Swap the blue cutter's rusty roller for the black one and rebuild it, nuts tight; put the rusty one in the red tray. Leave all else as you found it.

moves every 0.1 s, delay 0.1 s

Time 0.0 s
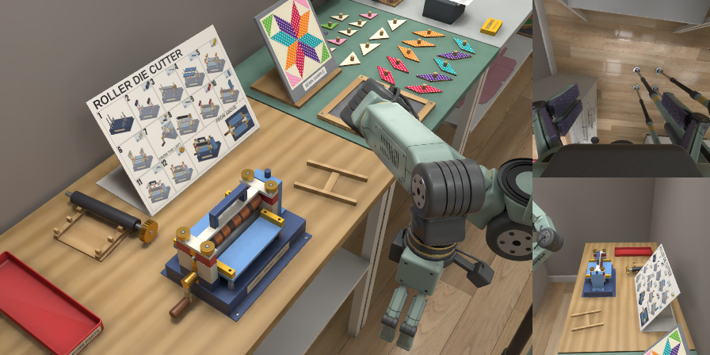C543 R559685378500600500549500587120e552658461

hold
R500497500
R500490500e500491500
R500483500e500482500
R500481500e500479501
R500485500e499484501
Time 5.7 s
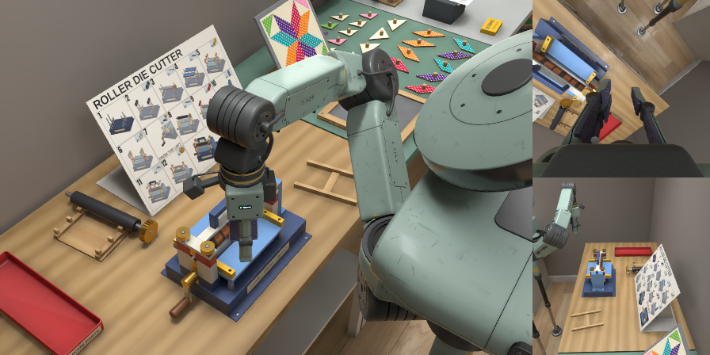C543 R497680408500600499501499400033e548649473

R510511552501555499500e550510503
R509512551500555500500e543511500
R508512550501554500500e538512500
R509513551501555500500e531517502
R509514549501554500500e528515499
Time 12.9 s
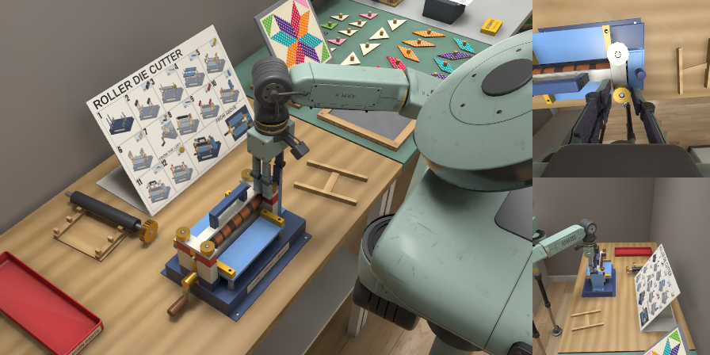C543 R507711472500600500573500568033e596667474

R500500500500559500500e501497498
R500500500500558500500e502501500
R500500500500558500500e500504502
R500500500500559500500e501502501
R500500500500559500500e500502501
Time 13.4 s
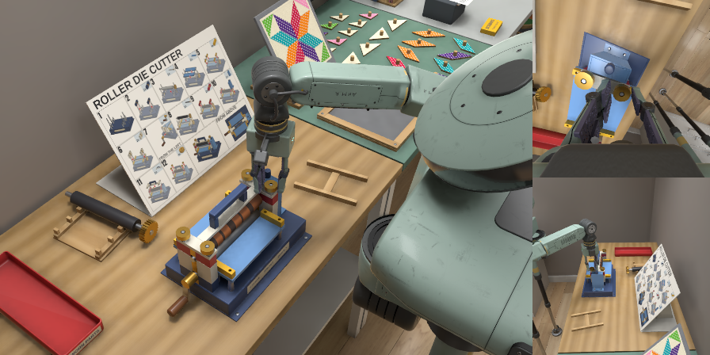C543 R507711472500600500593499464033e596664473

R500500500500559500500e500502501
R500500500500560501500e502498498
R500500500500559500500e502498498
R500500500500559500500e500501500
R500500500500559500500e501499499
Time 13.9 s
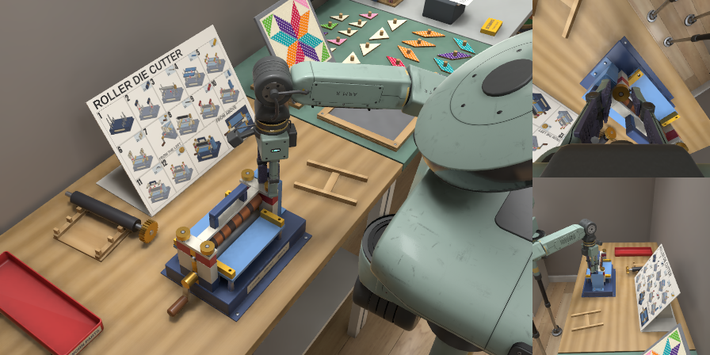C543 R507711472500600499508500400033e596664472

R500500500500559500500e501500500
R500500500500558500500e500503502
R500500500500558500500e499504502
R500500500500559500500e500499499
R500500500500558500500e500496498
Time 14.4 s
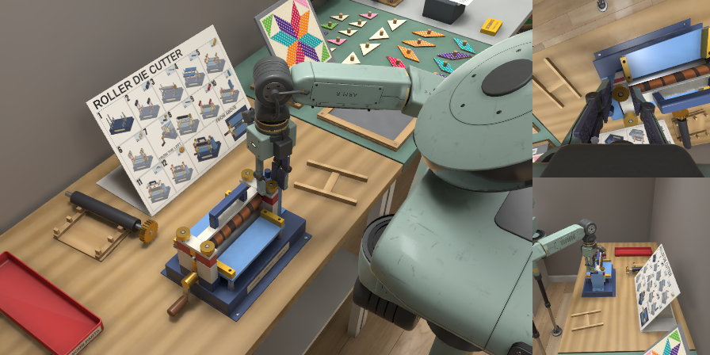C543 R507711472500600500414499450033e597665473

R500500500500559500500e500500500
R500500500500559500500e499501501
R500500500500558500500e499501501
R500500500500558500500e499501501
R500500500500554500500e499498499
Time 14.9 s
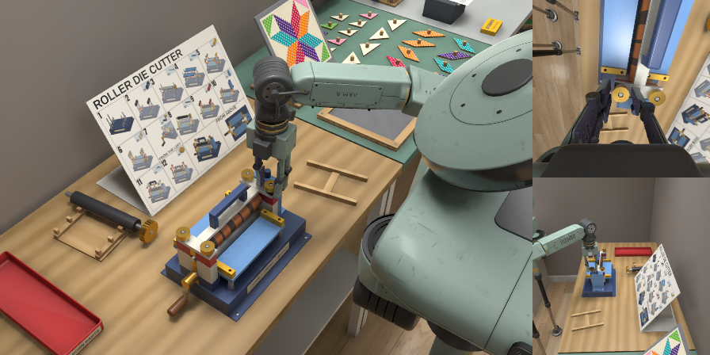C543 R507710472500600500417500555033e597664473

R500500500500535500500
hold
hold
hold
R500500500500500500488
hold
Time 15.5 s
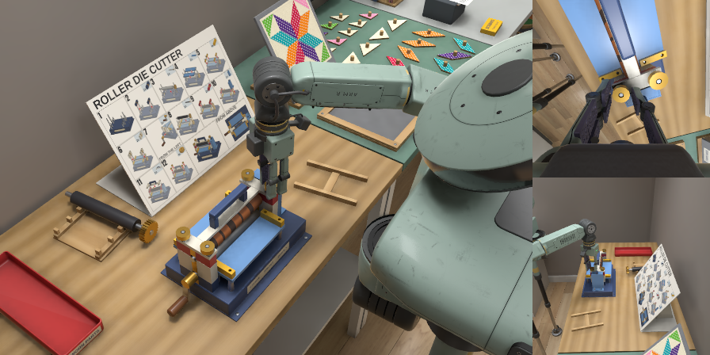C543 R507711472500600500447500585033e597663472

hold
hold
hold
hold
R500500500500486500500
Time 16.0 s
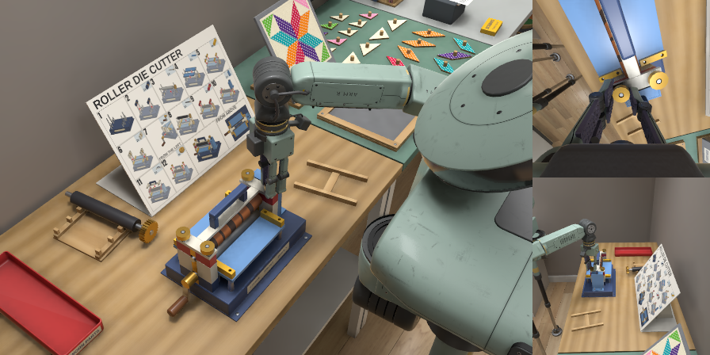C543 R507711472500600500447500585026e597663472

R500500500500463500500e496523513
R500500500500447500500
R500500501500442500500e496515508
R500500501500441500500e499502501
R500500500500442500500e499502501
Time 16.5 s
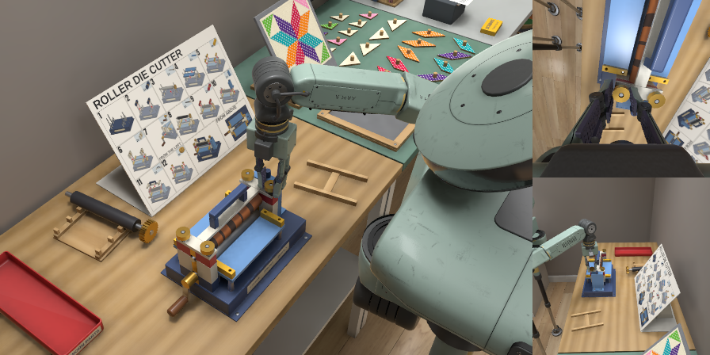C543 R507711472500600500404500529026e595671476

R499500500500442500500e500500500
R499500500500441500500e501497499
R499500500500441500500e500500500
R500500500500441500500e500502501
R500500500500441500500e501498499
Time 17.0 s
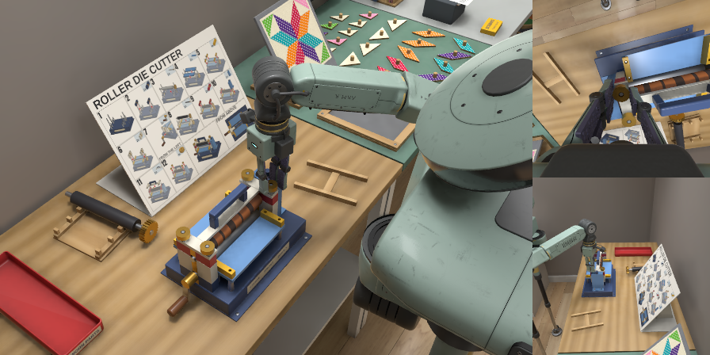C543 R507710472500600500432500427025e595671476

R500500500500441500500e500498499
R499500500500442500500e499502501
R499500500500441500500e500499500
R500500500500440500500e499504502
R500500500500441500500e499504502
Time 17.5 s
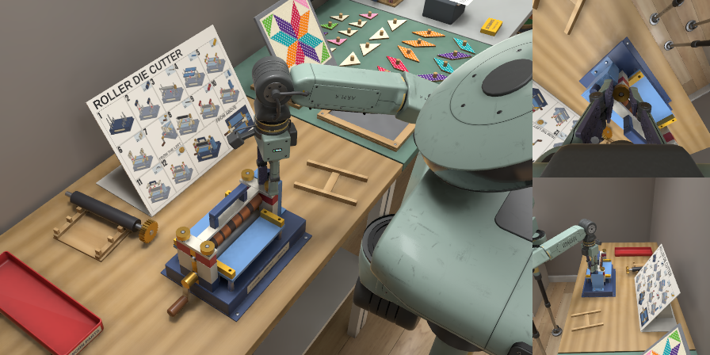C543 R507710472500600500536500407025e595671476

R500500500499442500500e500498499
R499500500500441500500e499498499
R499500500500441500500e498501501
R499500500500441500500e499498500
R500500500500441500500e500497499
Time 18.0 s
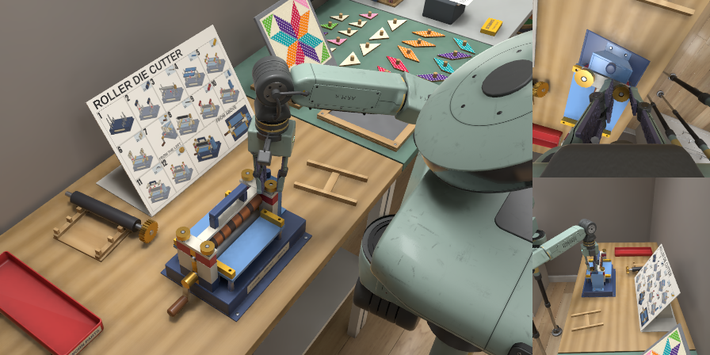C543 R507710472500600500600500492025e595672477

R499500500500441500500e499501501
R499500500500440500500e499500500
R499500500500441500500e497508504
R499500500500455500500
R499500500500478500500
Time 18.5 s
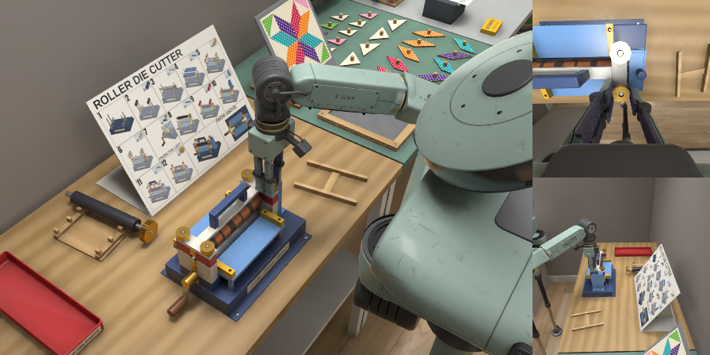C543 R507710472500600500551500586025e594673477

hold
hold
R499500500500500500510
R499500500500500500507
hold
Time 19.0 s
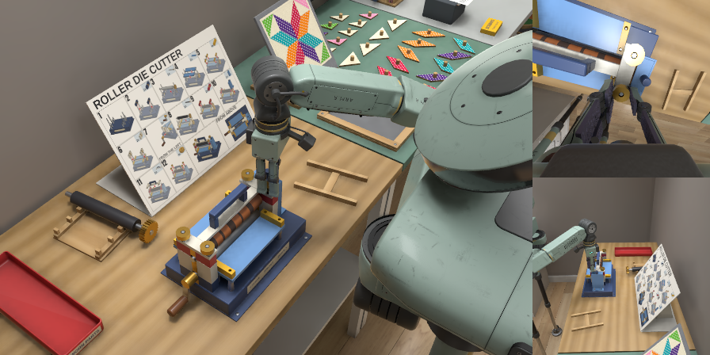C543 R507710472500600500533500594026e593676479

hold
R500500500500505500500
R500500500500525500500
R501500500500547500500e508476488
R501500500500557500500
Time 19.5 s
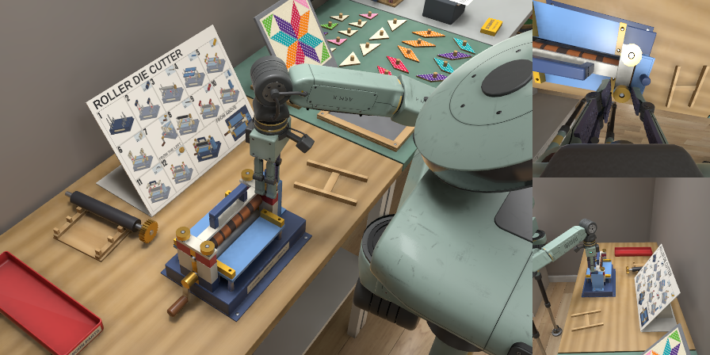C543 R507710472500600500548500588033e594673478

R500500500500559500500
R500500500500559500500e503485491
R500499500500558500500e501498498
R500500500500559501500e500506502
R500500500501558500500e501503501
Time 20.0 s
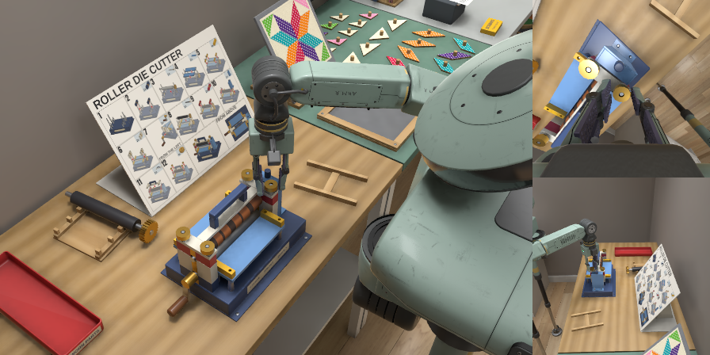C543 R507710472501600499600499496033e596663472

R500500500500560500500e500500500
R500500500500559500500e500501501
R500500500500559500500e501501500
R500500500500560500500e501497498
R500500500500559500500e501499499
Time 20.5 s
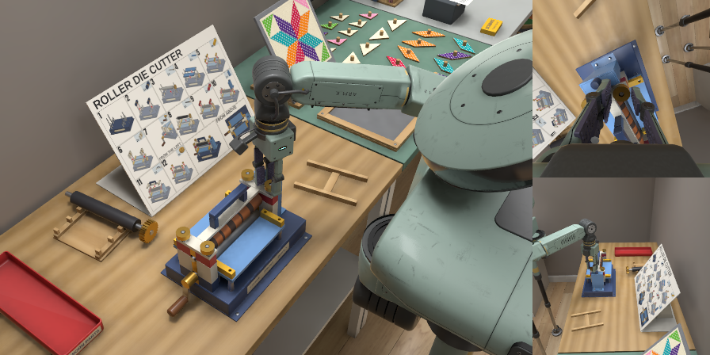C543 R507710472500600500541500409033e596664473

R500500500500559500500e500505503
R500500500500559500500e500504502
R500500500500559500500e501497498
R500500500500559500500e501499499
R500500500500560500500e500501501
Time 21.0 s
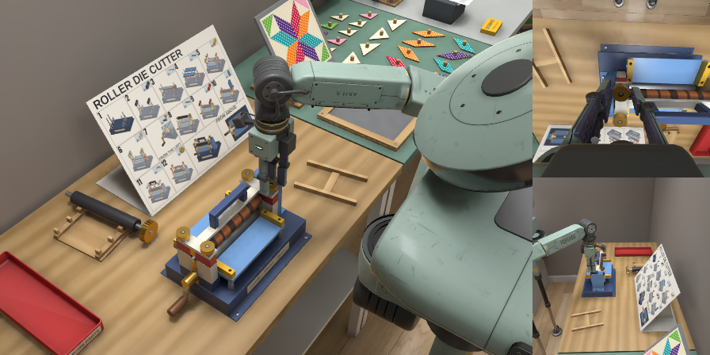C543 R507710472500600500445500417033e597664472

R500500500500559500500e500498499
R500500500500559500500e500499499
R500500500500559500500e499503502
R500500500500558500500e500503502
R500500500500558500500e500498499
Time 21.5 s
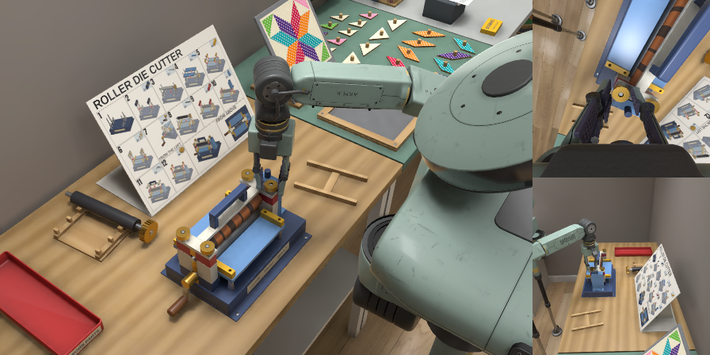C543 R507710472500600500403500526033e597664473

R500500500500555500500e499500500
R500500500500534500500e499503502
hold
R500500500500502500500
hold
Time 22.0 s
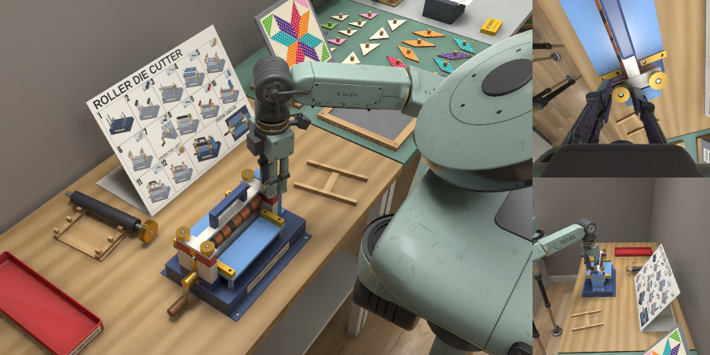C543 R507710472500600500447500585033e596665473

hold
R500500500500500500489
hold
hold
hold
hold
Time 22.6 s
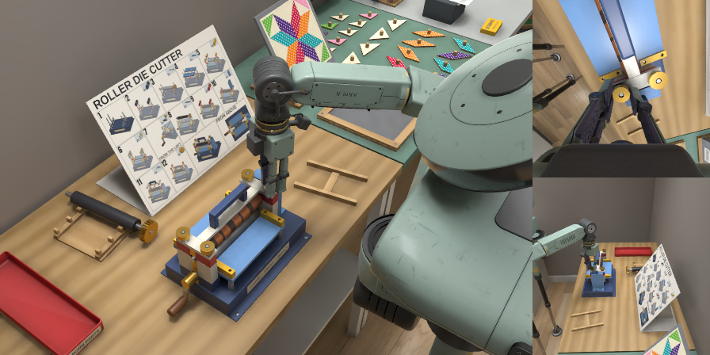C543 R507710472500600500447500585027e596664473

hold
R500500500500495500500
R500500500500475500500
R500500500500453500500
R500500500500443500500e495517509
